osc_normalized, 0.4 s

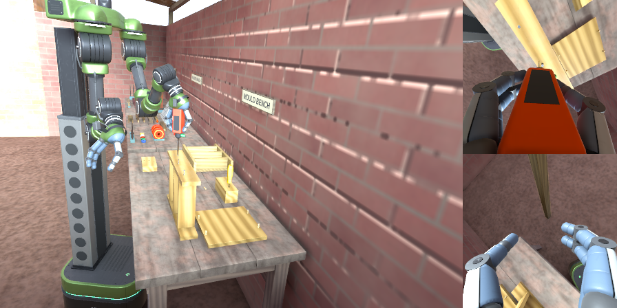R 263 -590 358, -14 -59 -80, -92 37 -11, 70, tips 0 -44 146, 12 42 147, -12 43 147. L 452 -256 427, 1 -1 -100, 97 -26 1, 35, tips 0 26 144, 12 -27 145, -12 -27 146. Base. Camera 723 -1503 745, -2 95 -31, 100 5 8

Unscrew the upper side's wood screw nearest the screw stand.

[0.001, -0.002, -0.001, 0.000, 0.000, 0.000, -0.11, 0.000, 0.000, 0.000, 0.000, 0.000, 0.000, 0.000, 0.000, 0.000, -0.072, 0.171, 0.031, 0.002, 0.003, -0.062, 0.67, 0.000, 0.000, 0.000, 0.000, 0.000, 0.000, 0.000, 0.000, 0.000, 0.000, 0.000, 0.000]
